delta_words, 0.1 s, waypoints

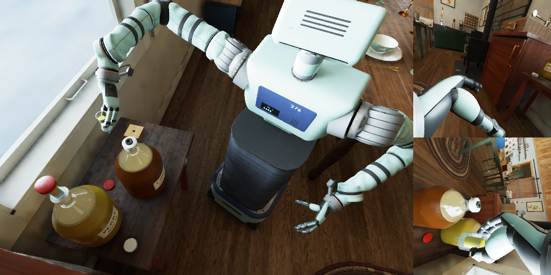R -287 532 432, -49 84 -25, 46 0 -89, 29, tips 12 18 104, 18 59 105, 3 61 105. L 381 809 227, -83 53 19, 20 -3 98, 81, tips 13 10 103, 18 -89 104, 3 -89 105. Base. Camera 1485, 4 82 57, 100 -5 0

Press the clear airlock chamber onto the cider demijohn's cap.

R right 32 up 43 near 32 cw 4 close 14t501517495i499488497m500493498 L right 0 tipaway 0 B500500500
